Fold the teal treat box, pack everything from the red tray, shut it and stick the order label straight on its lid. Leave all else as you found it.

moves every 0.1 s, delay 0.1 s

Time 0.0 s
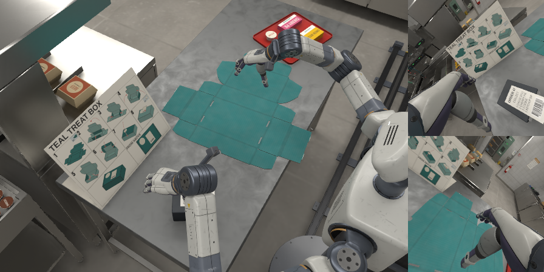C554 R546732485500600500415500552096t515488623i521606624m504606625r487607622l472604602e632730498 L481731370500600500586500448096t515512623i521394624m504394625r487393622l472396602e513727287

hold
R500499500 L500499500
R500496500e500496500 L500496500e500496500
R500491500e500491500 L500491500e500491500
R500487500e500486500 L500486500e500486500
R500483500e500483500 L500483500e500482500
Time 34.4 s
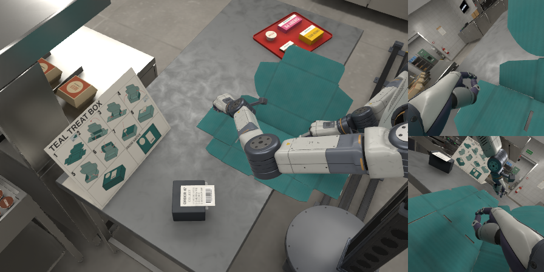C554 R602779444477597495408480534000t533578595i528610621m505540564r490537559l478537554e700731495 L525781486491598518544520412000t533422595i529391622m506460564r490463559l478463555e545700380

R458505525510531498500e459526451 L510513519
R469510519507523498500e466516464 L507509511
R480516512505514499500
R490522506503507500500
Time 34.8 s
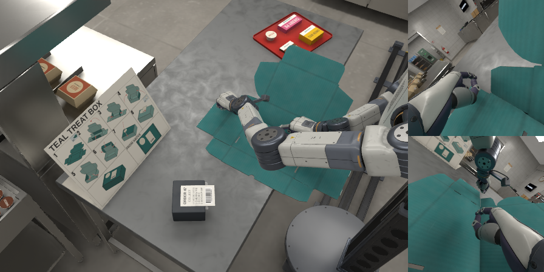C554 R586783453482597514427477564000t533578595i528610621m505540564r490537559l478537554e685742476 L528786493491598518544520413000t533422595i529391622m506460564r490463559l478463555e551704390

R496523502
R499522500
R501518501
R501510500
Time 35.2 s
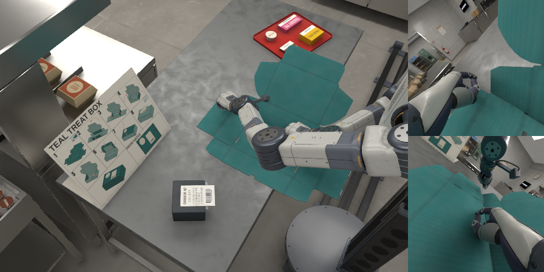C554 R584791454482597517429475566000t533578595i528611621m505540564r490537559l478537554e683743472 L529786493491598518544520413000t533422595i529391622m506460564r490463559l478463555e552704390

R501507500
Ri500496502
Ri500495502
Ri501494502
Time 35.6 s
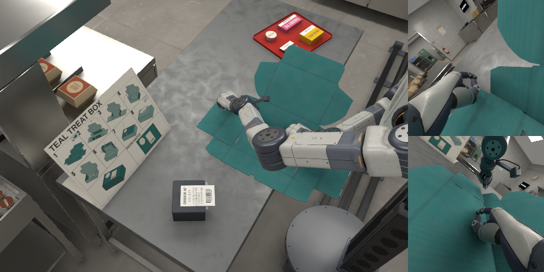C554 R584792454480596518430474566000t533578595i528613620m505540564r490537559l478537554e683743472 L529786492491598518544521413000t533422595i529391622m506460564r490463559l478463555e552704390

Ri501494502
Ri501493502
L499501501
hold
L499501501
hold
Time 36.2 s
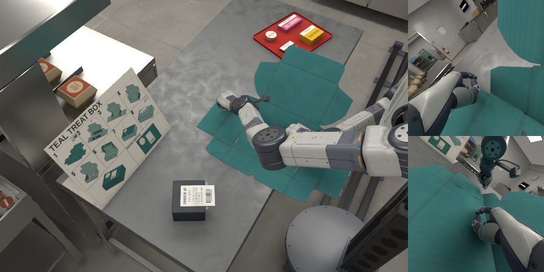C554 R584792454480596518430473566000t533578595i529612620m505540564r490537559l478537554e683743472 L529786493491598518544521413000t533422595i529391622m506460564r490463559l478463555e552704390

Ri500493503
L499503499
L498508497
Ri500492504 L497514495
L498516496
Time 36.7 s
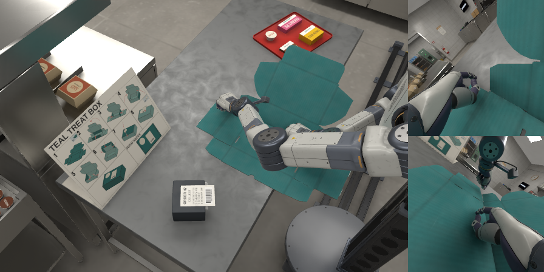C554 R584792454480596518430473566000t533578595i529612620m505540564r490537559l478537554e683743472 L528788492491598518544521413000t533422595i529391622m506460564r490463559l478463555e552705390

R501505501i500491504 L497514497
R501506503498498497500i501492503 L494507496
R502506506498496497500i501493503 L491504492
R505506511499493497500 L487503489
